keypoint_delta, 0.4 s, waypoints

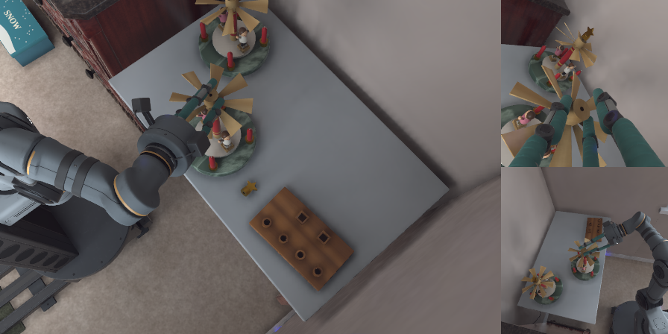R -81 788 409, 37 42 83, 18 -91 38, 37. Camera 1051, 0 95 31, 100 0 0

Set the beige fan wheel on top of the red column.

R500531500502497501501505498
